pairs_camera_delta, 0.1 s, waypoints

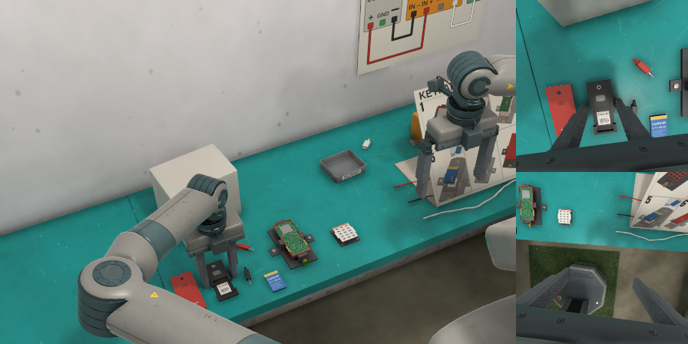R 402 21 1264, 6 76 65, 94 -26 22, 128. L -89 240 1393, 6 76 65, 91 -31 27, 57. Camera 1097, -6 -76 -65

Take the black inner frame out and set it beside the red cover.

R: position x=+0 y=+0 z=+0 rotation rx=+0.0 ry=+0.0 rz=+0.0 | L: position x=+0 y=-3 z=-2 rotation rx=+0.2 ry=+0.0 rz=+0.6
